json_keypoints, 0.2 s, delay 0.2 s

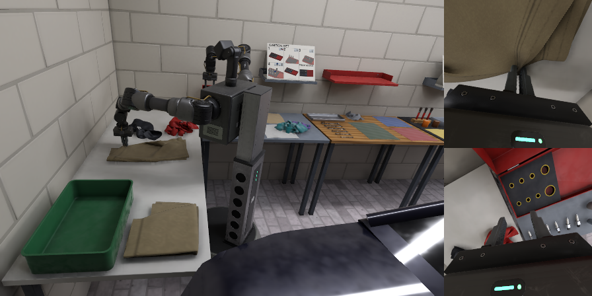R 475 -515 1083, 7 -16 -99, -91 -42 0, 50. L 663 214 818, 5 -9 -99, 86 50 0, 7. Base. Camera -552 1274 1626, 39 -80 -46, -88 -47 7
{"right": {"points": [466.2, -496.6, 1200.9, 506.7, -500.3, 1082.7, 442.9, -530.2, 1082.7]}, "left": {"points": [657.5, 225.3, 937.5, 675.1, 221.1, 818.1, 651.9, 207.6, 818.2]}, "base": [0.0, 0.0, 0.000]}

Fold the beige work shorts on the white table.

{"right": {"points": [466.9, -496.5, 1200.6, 507.4, -500.3, 1082.4, 443.6, -530.1, 1082.5]}, "left": {"points": [658.5, 229.6, 949.8, 675.0, 224.9, 830.5, 654.3, 212.9, 830.5]}}
